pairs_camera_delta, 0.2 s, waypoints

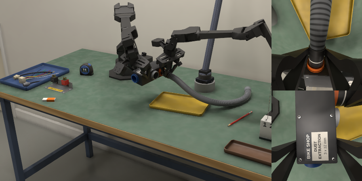R 26 -71 1781, 29 66 70, 69 36 -62, 65. L 145 -78 1794, -12 75 65, -73 37 -57, 31. Camera 777, -5 -92 -39

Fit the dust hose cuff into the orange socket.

R: position x=+0 y=+0 z=+0 grip=-5 | L: position x=-6 y=-4 z=+6 rotation rx=+0.0 ry=-0.2 rz=-0.1 grip=-10
